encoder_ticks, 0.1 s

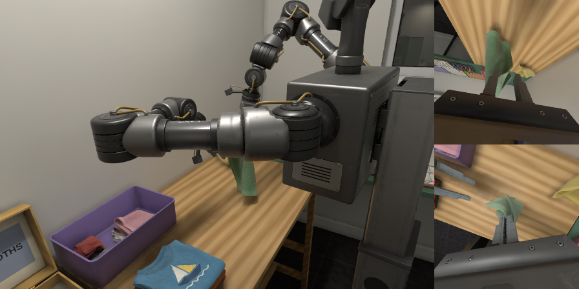R joints 131 15 -119 129 -48 7 -18, 434 -81 300, 19 16 -97, 64 -77 0, 3. L joints 89 38 -90 124 -48 -2 90, 449 47 241, 6 -67 -74, 100 9 0, 32. Torso joints 757. Base. Camera -161 784 662, 59 -71 -37, -78 -63 -4
3535,2218,697,3515,1502,2127,1843,3,3057,2478,1023,3458,1504,2029,3075,32,757,0,0,2048

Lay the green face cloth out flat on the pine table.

3519,2214,689,3518,1504,2104,1841,4,3056,2467,1021,3453,1506,2023,3079,32,758,0,0,2048
